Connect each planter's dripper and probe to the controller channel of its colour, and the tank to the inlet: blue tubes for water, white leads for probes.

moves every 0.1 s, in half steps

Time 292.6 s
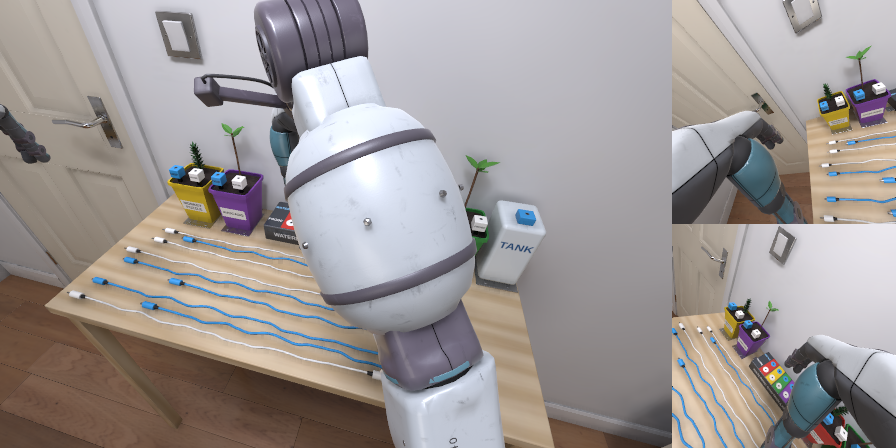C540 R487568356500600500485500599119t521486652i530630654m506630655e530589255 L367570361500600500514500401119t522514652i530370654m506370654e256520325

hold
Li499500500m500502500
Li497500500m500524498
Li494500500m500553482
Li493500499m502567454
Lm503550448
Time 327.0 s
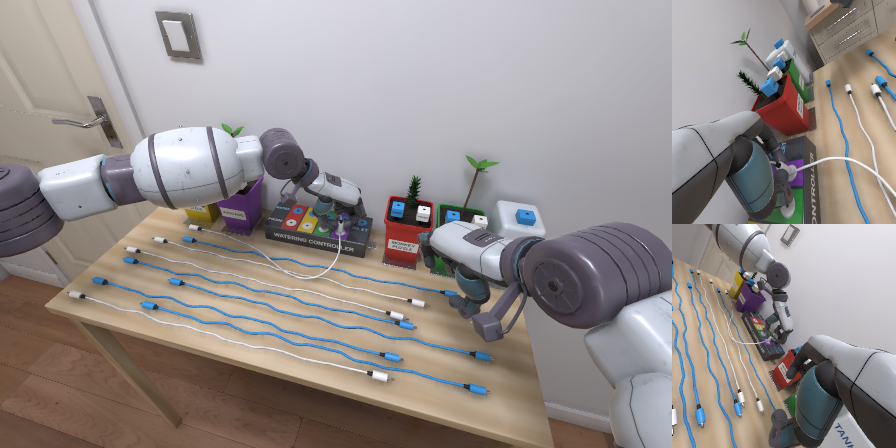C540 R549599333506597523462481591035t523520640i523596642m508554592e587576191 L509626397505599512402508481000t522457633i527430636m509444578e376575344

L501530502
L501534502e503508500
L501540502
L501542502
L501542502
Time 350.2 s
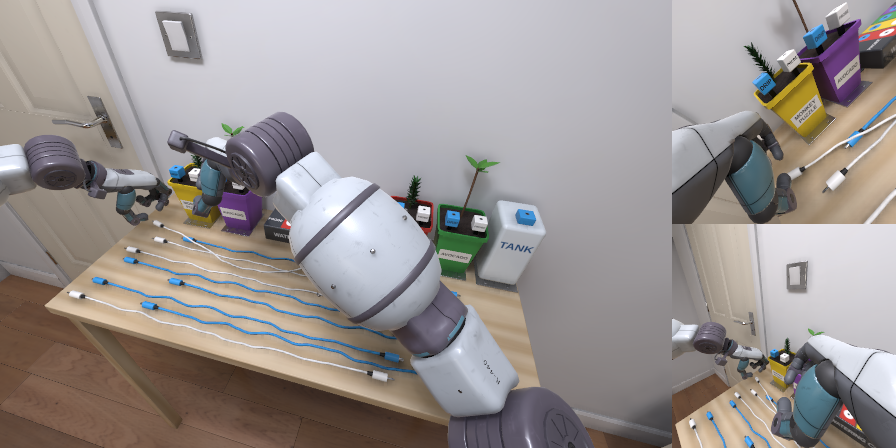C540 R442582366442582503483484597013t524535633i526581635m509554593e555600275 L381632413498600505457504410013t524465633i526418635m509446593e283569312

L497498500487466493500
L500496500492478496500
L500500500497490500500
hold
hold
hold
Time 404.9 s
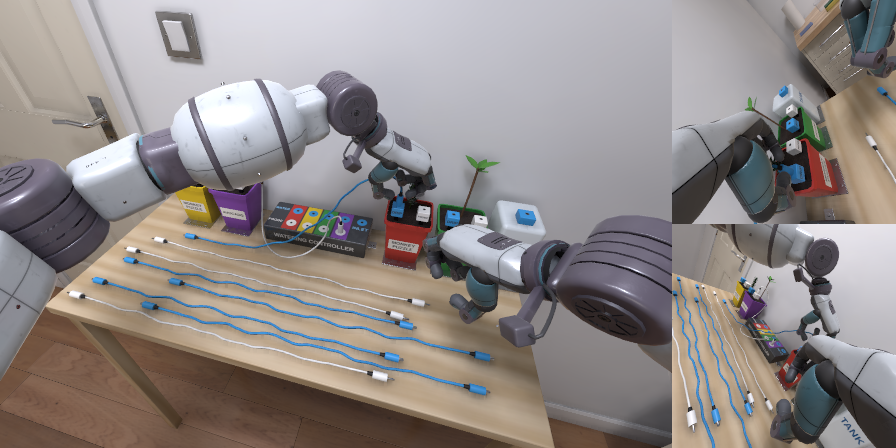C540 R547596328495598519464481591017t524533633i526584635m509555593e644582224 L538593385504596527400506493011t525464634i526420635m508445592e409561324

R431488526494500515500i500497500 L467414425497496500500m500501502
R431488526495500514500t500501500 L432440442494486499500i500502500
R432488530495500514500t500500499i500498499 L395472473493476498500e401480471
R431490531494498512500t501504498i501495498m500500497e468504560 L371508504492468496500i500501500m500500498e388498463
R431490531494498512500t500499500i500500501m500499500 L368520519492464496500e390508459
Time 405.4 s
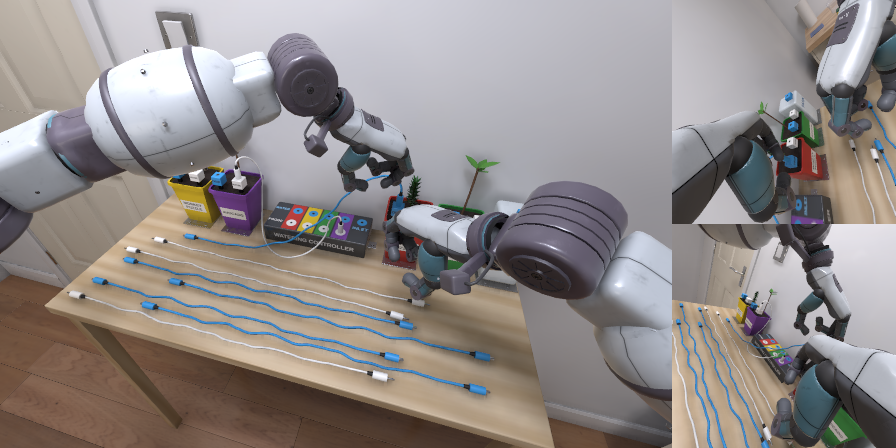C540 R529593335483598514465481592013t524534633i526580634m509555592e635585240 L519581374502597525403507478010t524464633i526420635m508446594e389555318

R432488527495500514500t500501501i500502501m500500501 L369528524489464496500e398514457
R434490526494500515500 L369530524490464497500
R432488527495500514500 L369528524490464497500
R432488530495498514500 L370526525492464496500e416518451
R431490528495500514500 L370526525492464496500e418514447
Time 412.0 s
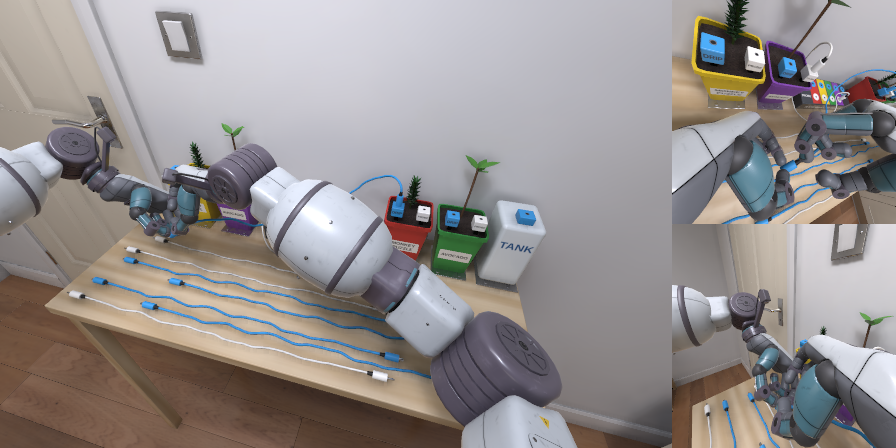C540 R421603374443582490461484591013t524535634i526582635m509555593e554598295 L417615373556543430463437432000t524458634i529431636m508445581e339574285

R496548508 L500500500
R497528502 Lm500499498
Lt501488494i497511493
Lt501492496i497508495m500499497
hold
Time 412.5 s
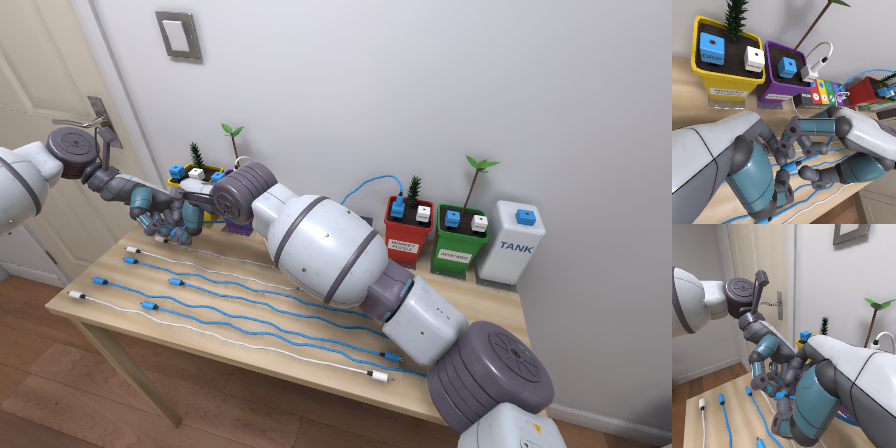C540 R420610375443582490461484591013t524535634i526582635m509555593e553601294 L417615373556543429463437432000t524458634i527431636m508444579e339573285

Lt502491496m500500499
hold
hold
hold
R498508497506510511500t500501500i500499500
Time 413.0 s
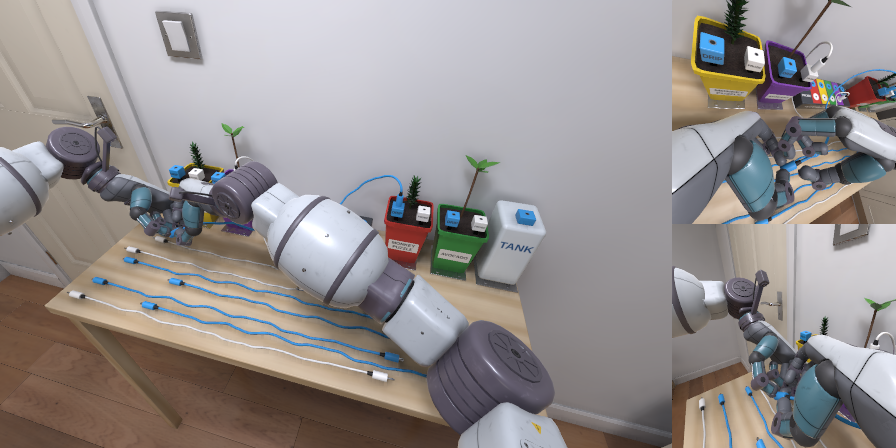C540 R420610375443582490461484591013t524535634i526582635m509555593e553601294 L417615373556543429463437432000t524458634i528431636m508444578e339573285

R495516494510518523500t500504500i500495500
R494524489511522530500t500505500
R494518492511522530500i501495500
R495512494508516519500i501495500
Rt500496499i501495500e500524490
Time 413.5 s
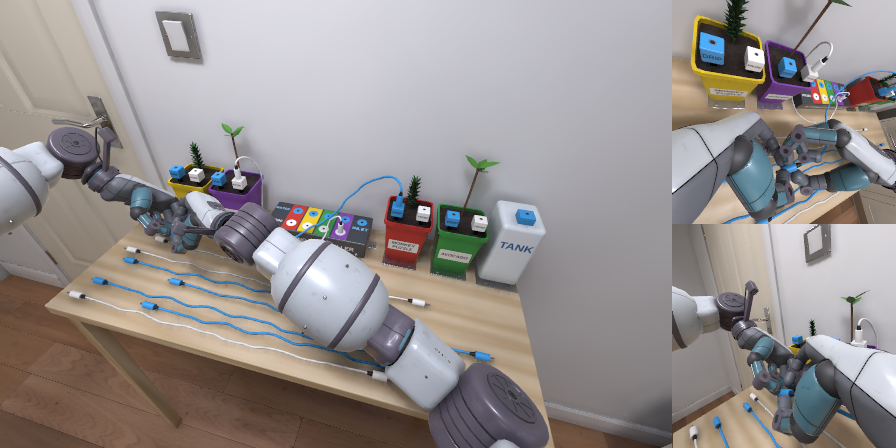C540 R419613374428569507480471594006t524539634i527576635m509555593e556619287 L417615373556543429463437432000t525458634i528431636m508444578e339573285

Ri500495500 Li501509495
Ri500495500
Ri500495500
R497502500i501495500
Rt500502500i500498499
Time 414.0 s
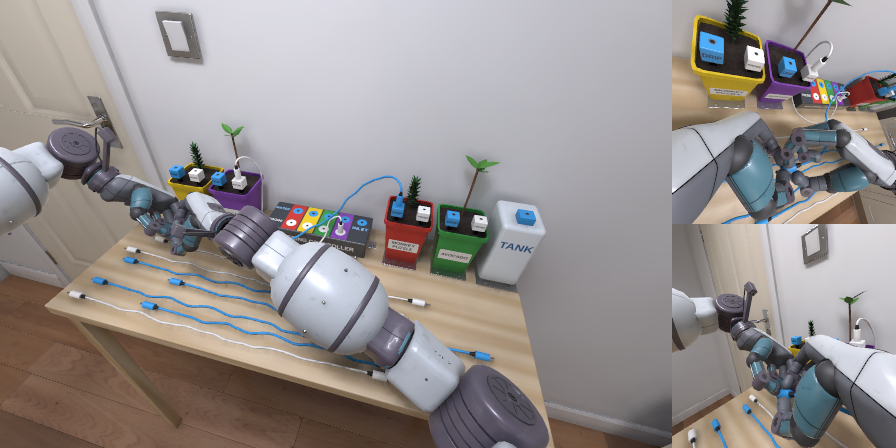C540 R419613374427568507481470594007t524535633i527570636m509555593e556619287 L417615373556543429463437432000t525458634i527431636m508444578e339573285

Rt501510497i502491495m500499497 Lt501489495i502511494
R499502498t501518493i503484490m500499496 Lt502487494i503512493
Rt503524489i505478485 Lt502485492i503514491
Ri504477486m500500496 Lt502483491i503515490
Ri504477485 Lt502482491i502517489
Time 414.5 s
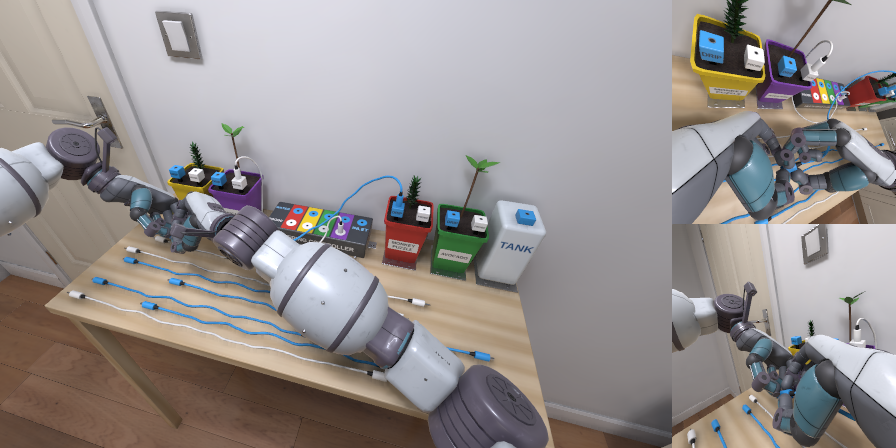C540 R418613375427568508481470594001t525540632i528569636m509555590e556619287 L417615373556543429463437432000t524458634i528431636m508444578e339573285

Rt503522490m500500496 Lt501490495i501510494
Rt503523489i505476484m500500496 L498498501t500499500i500501500
L497498502t500501500i500499500
L497500502t501502500
Rt502524488i505476483m500500496 L496502501i501499499
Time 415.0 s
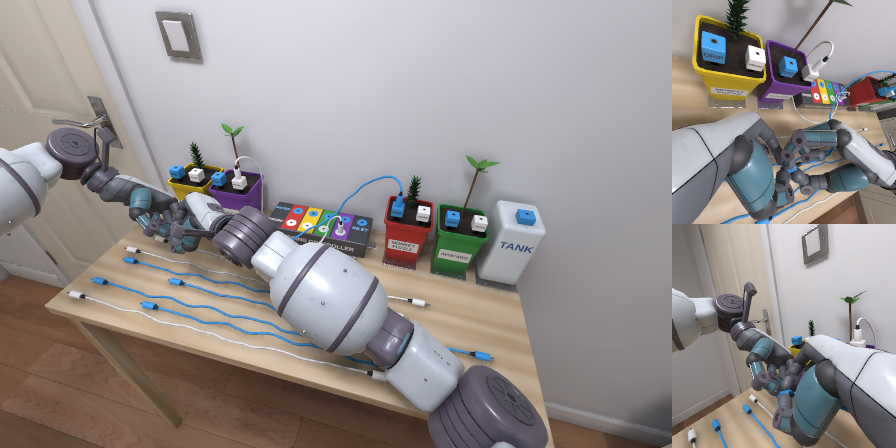C540 R418613374427568507481470594002t525540633i527568637m509556588e556619287 L417615373556543430463437432001t524459634i528429637m508444578e339574285

L490504500t500502500i500499499
L481506502t500505500i500495499
L469510506t500507499i499490499m500501506
Rt503525488i505475482m500500496 L459510512t500507500i498490499m500503509
L454506518t500504500m500501510
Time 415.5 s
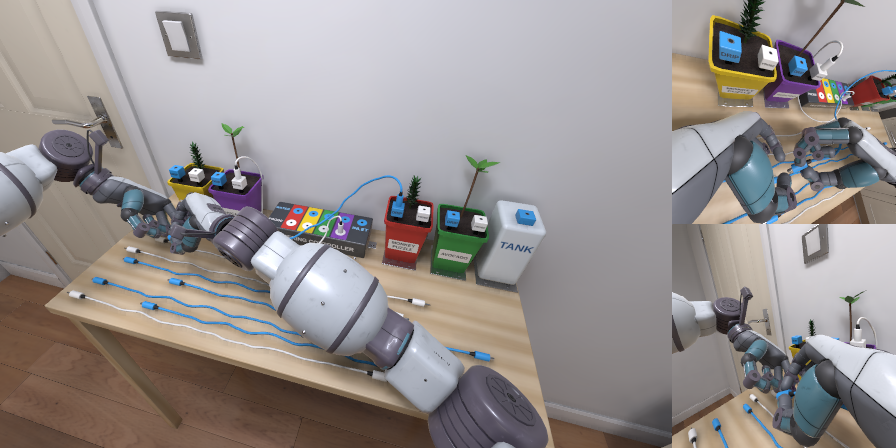C540 R418613374427568507481470594002t525540633i528567637m509557586e556619287 L411617374556543430463437432012t525465633i527420635m508446583e339574284

L462502517t499500500m500500508
Rm500500496 L479502509i499500500m500499506
hold
L500500500m500500502
Lm500500501
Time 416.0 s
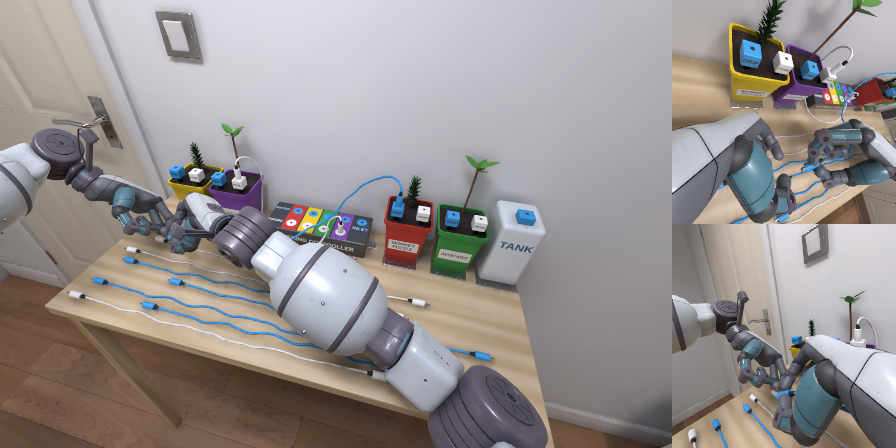C540 R418613374427568507481470594002t525540633i528567638m509557583e556619287 L406617376556543430463437432013t524466633i526418635m508446592e340575285

hold
hold
R520496510503496490500 L500494497511504504500t501501500i500499500
R543490520507490479500 L504486495523510507500t500505500i499495500
R569482533510486467500 L505476491536516510500t500509501i499492500
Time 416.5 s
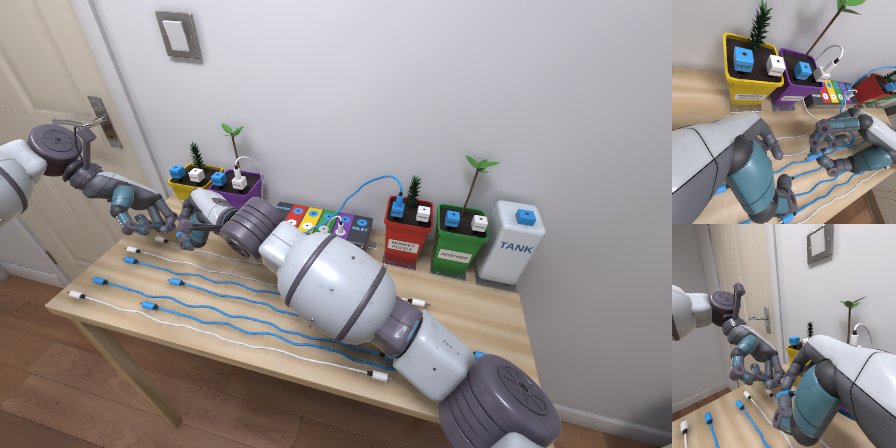C540 R424613377434574507475469592002t525540633i528567638m509557582e559614288 L406616376552552432462443427017t524468633i525416635m508446593e339574284

R581480539512484460500 L510472490543520512500t500511502i499490501
R586478542514482456500 L509470488547522512500t498510506i498490506e473480465
R588480541513482455500 L507474487547522512500e472480464
R585482540511482456500 L507474487547522512500
R585484540511482456500 L506476485547522514500
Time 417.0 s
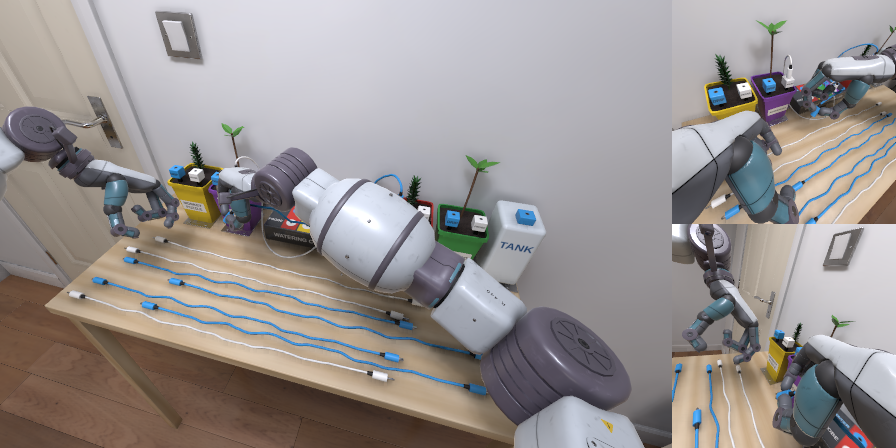C540 R447609387465593508450474583002t525540633i528567638m509557582e568591293 L407610373533581451451470418035t522480639i523404641m508446593e332570276

R580484544512482457500 L507472487547520512500
R578486548514482456500e499430508 L508476484547520512500
R574494556513482455500e485436509 L508476484547522512500t501501500
R569494566513482455500e471440512 L505476484545522513500
R564502572514482456500e460454514 L505478484545522513500
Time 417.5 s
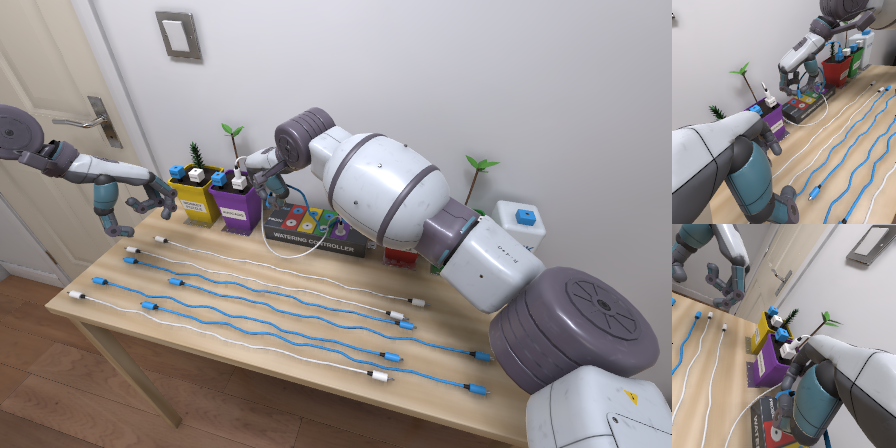C540 R467607401499599516430488570002t525540633i527567638m509557582e566575295 L408605371516597484438498422035t523480640i523404641m508446593e325568265

R562512576514484459500e455462514 L505482484547522512500
R554534572511486466500 L506478485547522512500
R543558565508490474500 L505482484544520511500
R525568549505496486500 L506484488537516509500
R512558531t503525487m500499497 L503490490528512506500
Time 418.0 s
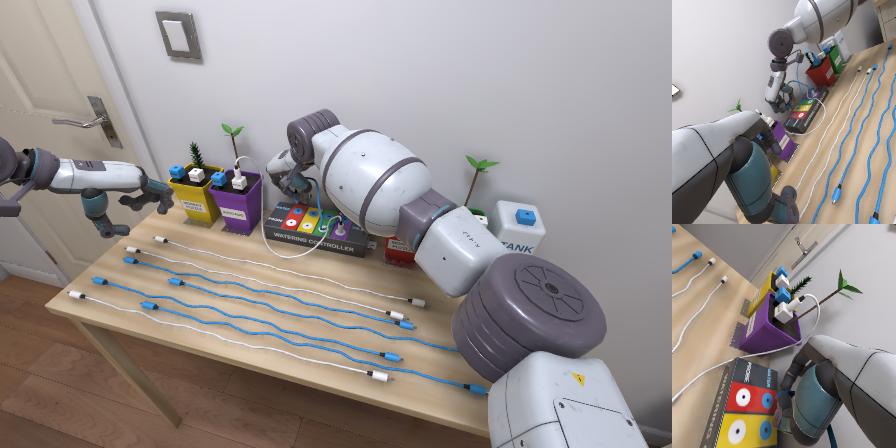C540 R479618417519595523423500563002t525540633i527567638m509557582e555573298 L409600369507598520425518437035t523481640i523404641m508446593e320568253

R504534515 L501494494514508505500
R499512506502500499500 L500498497
hold
hold
hold
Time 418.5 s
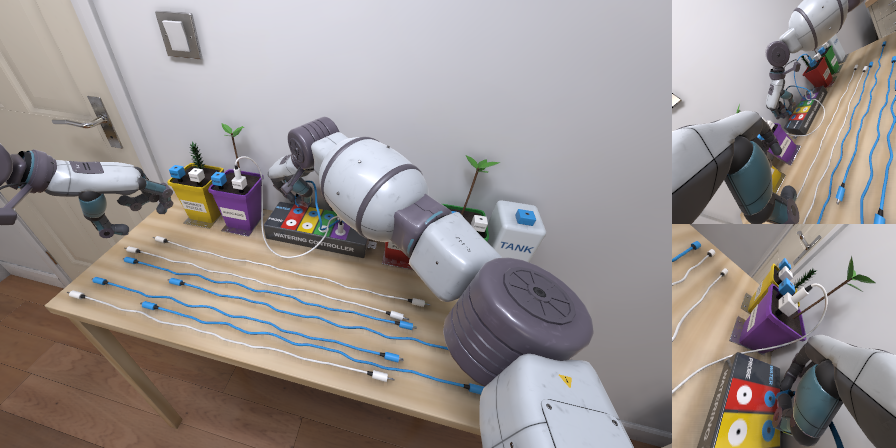C540 R479620419520595524423500563002t525540633i527567638m509557581e553575298 L409600369506597523423519439035t523481640i523404641m508446593e319568251

R500508500497500502500
R498516501494500502500
R498520501494500502500
R498516501
R500514500
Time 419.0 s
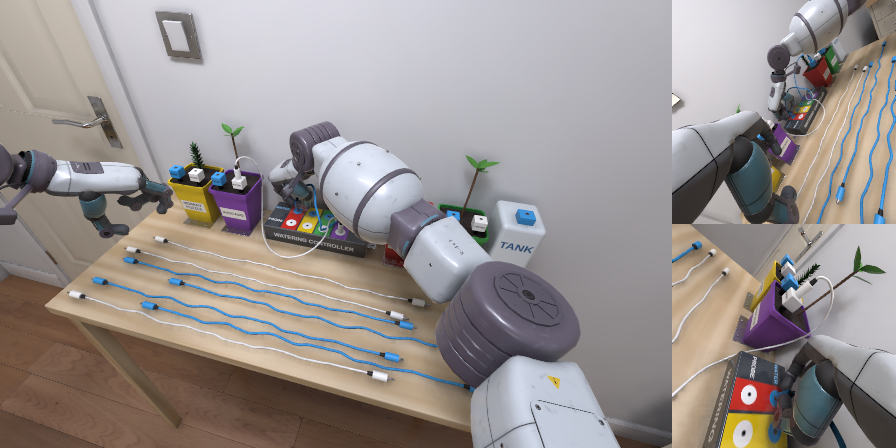C540 R479624419519596521423501563002t525540633i528567638m509557581e551577298 L409600369506597523423519439035t523481640i523404641m508446593e319568252

R500516500
R500522500
R501526502
R501532502
R501536502
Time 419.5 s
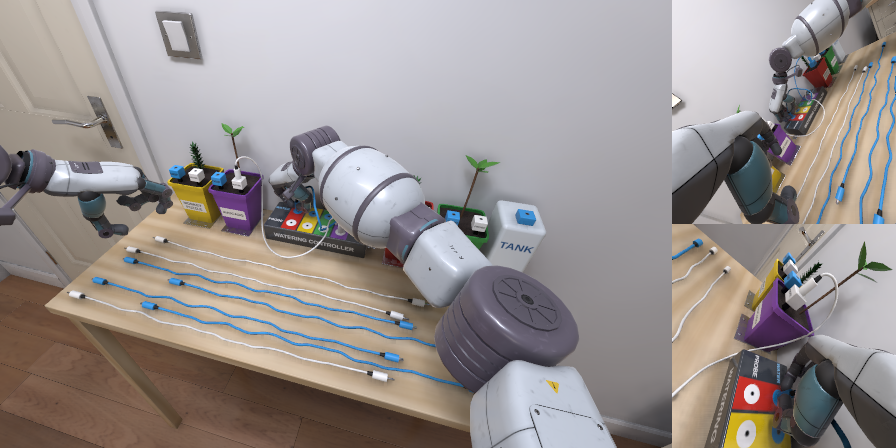C540 R479626419518596521423501563002t524540633i527567638m509557579e551579298 L409599368506597523423519439035t523481640i523404641m508446593e319568252

R501538502e500508500
R501536502e499510498
R501538502
L501504504500500500500
hold
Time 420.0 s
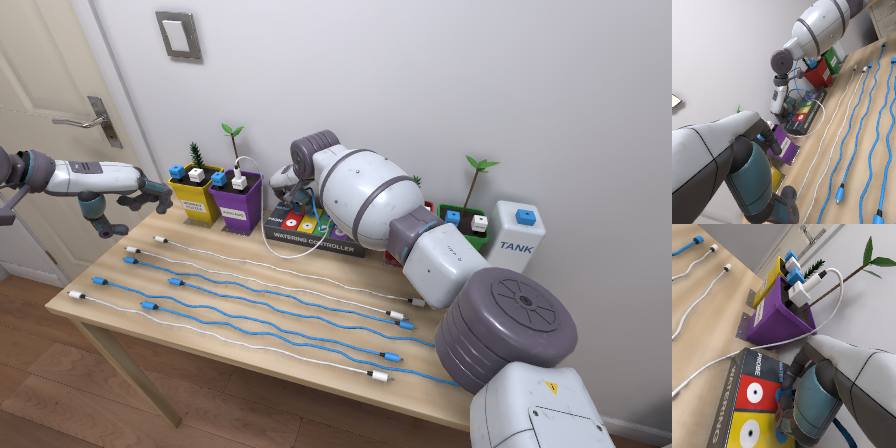C540 R479628419518596521423501563002t524540633i527567637m509557578e551579298 L409599368506597524423519439035t523481640i523404641m508446593e319568251

hold
hold
R500514500
R500500500
R500494500
R500492500
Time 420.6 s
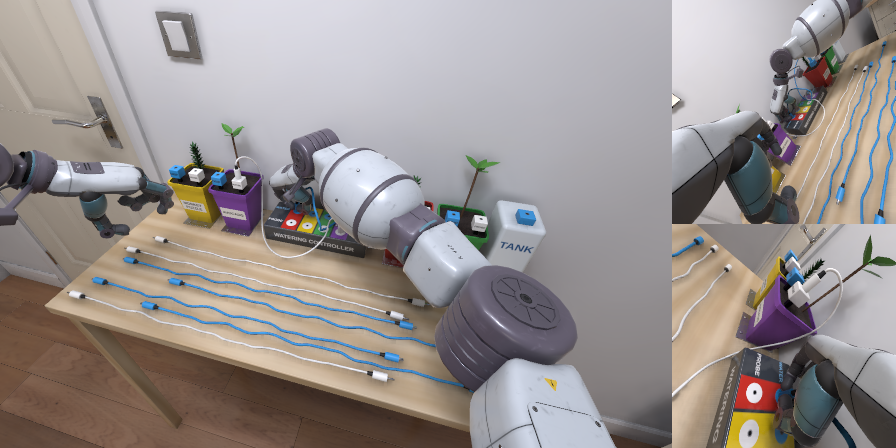C540 R479627419519596521423501563002t524540633i527567638m509557578e551579298 L409600369506597523423519439035t523481640i523404641m508446593e319568251

hold
hold
R499494498
hold
hold
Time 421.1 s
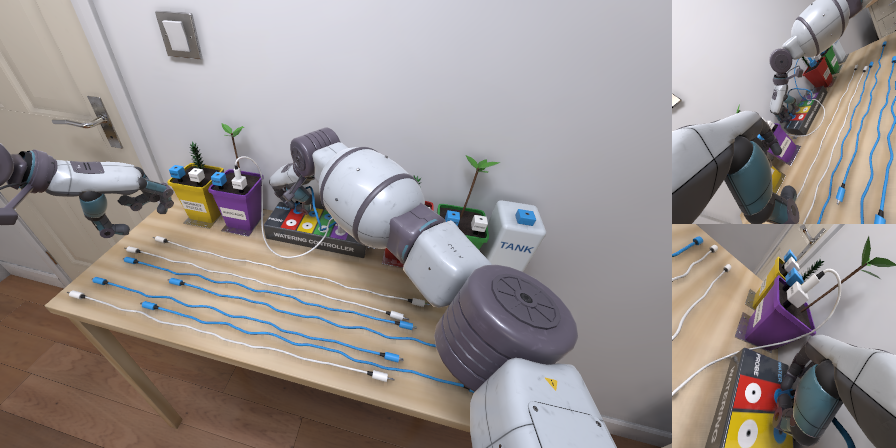C540 R479627419519596521423501563001t525540634i527567638m509557579e551579298 L409600369506597523423519439035t523481640i523404641m508446593e319568251

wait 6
R500498500
hold
hold
hold
Rt502525487i505476482m500499500 L513498497t501497495i501502496
Rt501517492i503486489m500498504 L531494494502500499500t501493494i502506494
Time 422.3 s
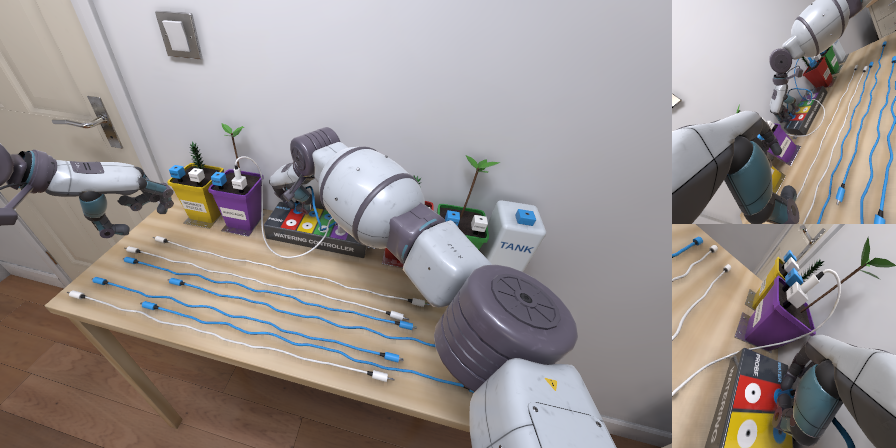C540 R479627419519596521423501563001t525540634i527567638m509557579e551579298 L410599368506597523423519439034t523480639i523405640m508446593e319568252

Rt500504497i500503495m500500507 L548490490t501490495i502508495
R498494497t499497500i499512497m500499510 L557486489502498499500t500489497i501510497
R491472485t499496500i498513498m500500511 L560486489t500492499i500506499
R484450469t498495500i498511501m500500511 L560488489i500505500
R480422452i499504501m500499510 L561488488502498499500t500499500i500503500
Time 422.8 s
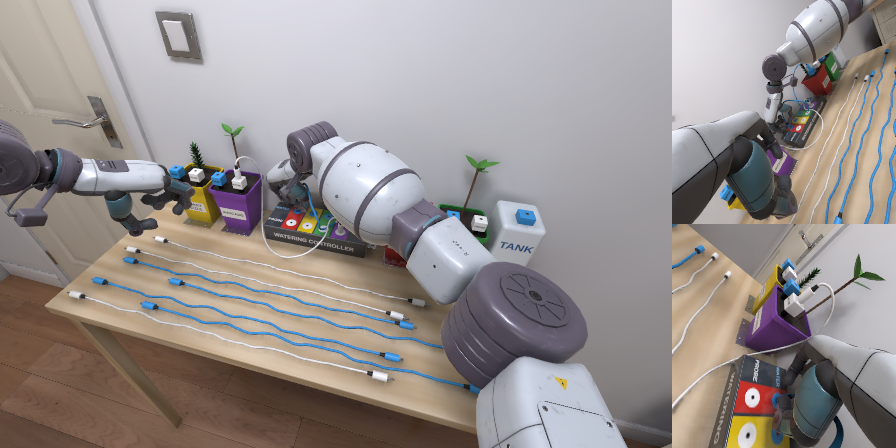C540 R477621416519596521423501563010t524537633i526580635m509555591e553576298 L424597366506597524424520439016t524467633i525416635m508446593e321568258

R485402438t500499500m500499504e548450490 L560486486
R506402427498508501500i500499500m500499500e566448484 L562484485503498500500t500499500
R535420422498516504500e588454477 L563486486t500501499i500502499
R571456422496528508500t500501500m500500498 L564488488t501497498i501506498m500500497e518494536
R597486427494538512500 L563488489t500499500i500501500m500500501
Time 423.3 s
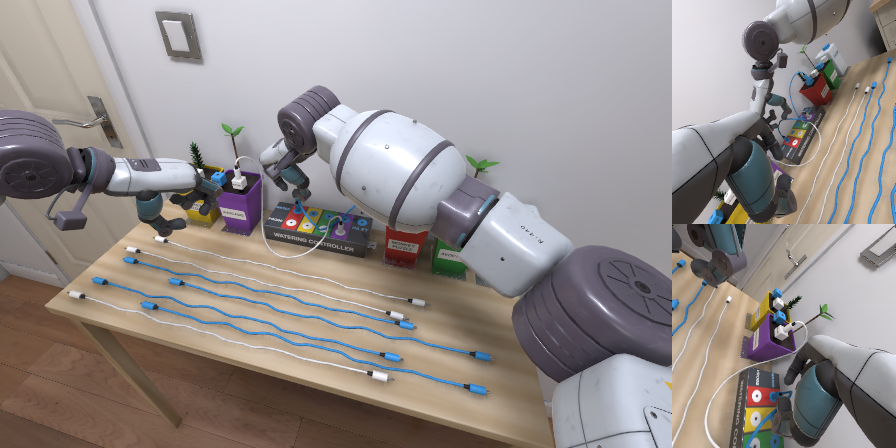C540 R482601398519596519430499571011t524536633i526580635m509554594e573566293 L439594362506596526425521438013t524466633i526420634m508446592e326568266

R610500430494544512500m500500499 L563484489502498499500t500497500i500502500m500500499
R612506428494546512500 L563488486t500500501i500497501m500500502
R610506430494546512500e603504443 L561488488502498499500i500498501
R610508430493546511500e596502438 L561488488
R613506430495544509500e592502433 L560488489
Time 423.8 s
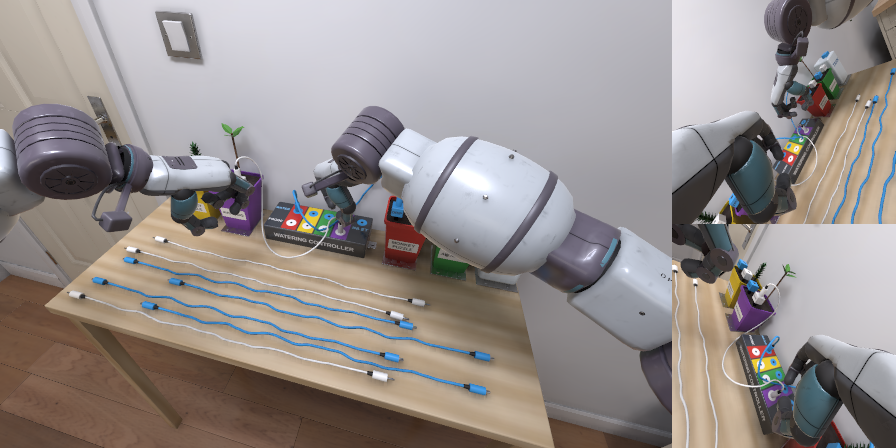C540 R509602380513599510462496593010t524537633i526580635m509554593e600567279 L455590359506596527426522437012t524465633i526419635m508446593e332566276

R612506428496544511500e587506432 L561486488503498500500
R612510428494546512500e583508430 L561490488
R610508430493546511500e576508431 L561486488
R611506431495546509500e572506426 L560484489502498499500
R610518430495544509500e570510420 L561488488
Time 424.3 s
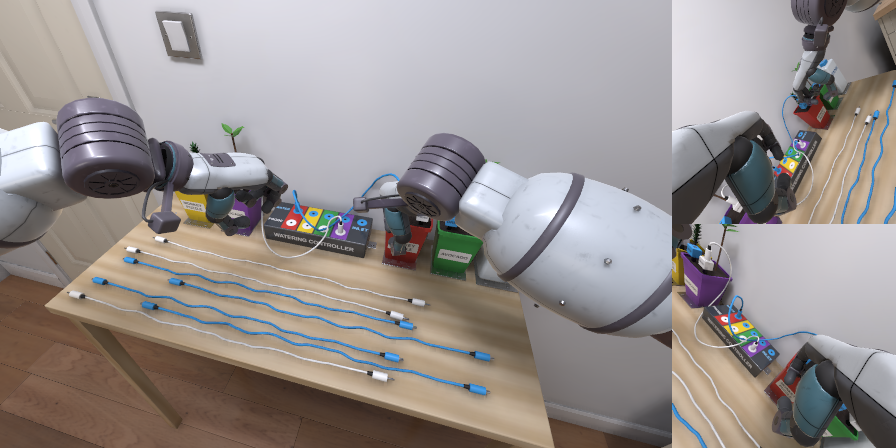C540 R536603362506600504501496600010t524537633i526580635m509554593e621569261 L470587356506596528427523436012t524465633i526419635m508446593e341564287

R602538436495540509500e559518426 L561486488
R586570448495534509500e548532435 L563488486502500499500
R555604470496522505500e532548453 L561490488
R528616491498512501500e515552473 L558488490503498500500
R507606499e501546492 L549488492
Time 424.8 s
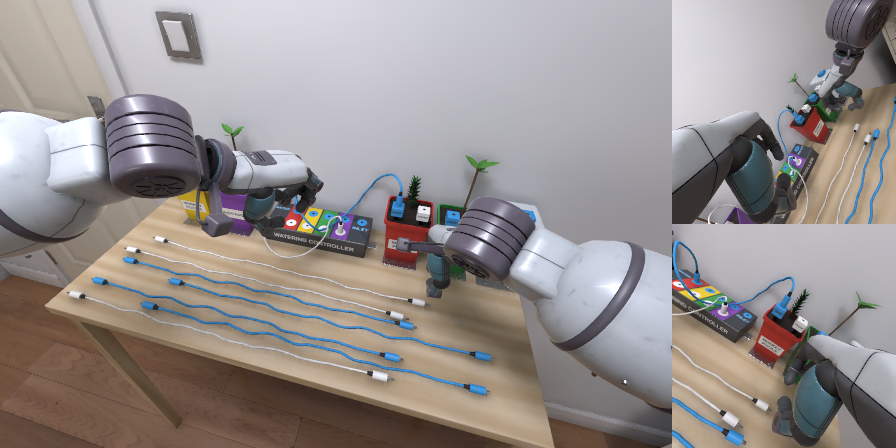C540 R554621351500600501525499597010t524537633i526580635m509554593e632578246 L486583353506595529427524436012t524465633i526419635m508446593e352561297

R502578503e497532500 L535494493
R500540503e500518497 L519494495
R500514500
hold
hold
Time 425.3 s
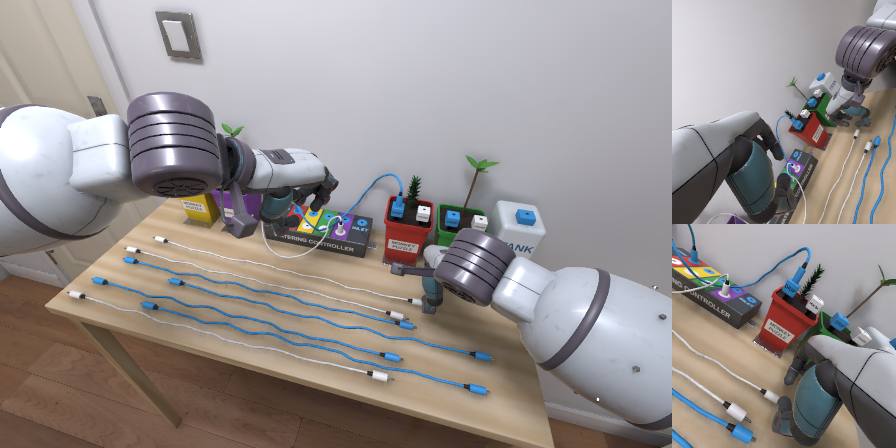C540 R554632351500600501526499597010t524537633i526580635m509554593e632583246 L491582352506595530428525436012t524465633i526419635m508446593e357560301

R500500500
R500508500498498501500
R500524503
R500536503500498500500
R498542504500498500500
